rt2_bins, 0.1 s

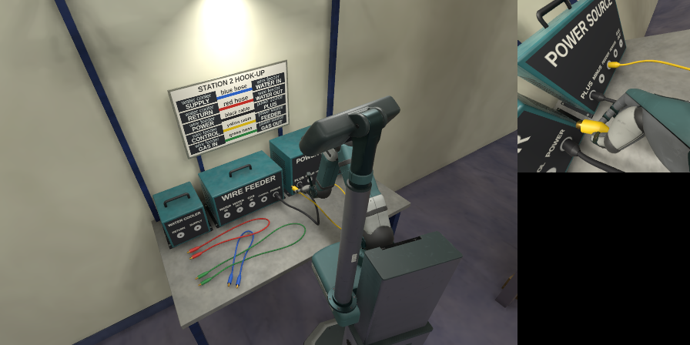R 592 79 995, 59 65 -47, 45 -75 -48, 8, tips 16 31 124, 15 62 125, 6 45 62. Base. Camera -477 459 1977, 79 -13 -59, -24 -97 -10

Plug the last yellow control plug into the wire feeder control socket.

0 127 145 124 137 136 127 255 128 128 128 128 128 128 128 128 128 128 128 128
